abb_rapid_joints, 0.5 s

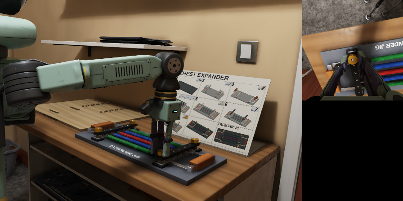R joints 115 111 -82 92 -69 97 170, 433 -475 67, -1 0 -100, 19 98 0, 25. Torso joints 558. Base. Camera -174 -944 354, 75 64 -19, 66 -75 5
MoveAbsJ [115.3,110.5,-82.0,91.7,-69.1,97.3,169.9], vmax, fine, tool0;
g_MoveTo 25.1;
Set_torso [557.8];
Set_base [0.0,0.0,0.0];

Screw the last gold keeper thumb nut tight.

MoveAbsJ [114.0,105.4,-77.2,91.4,-74.0,102.1,116.3], vmax, fine, tool0;
g_MoveTo 35.3;
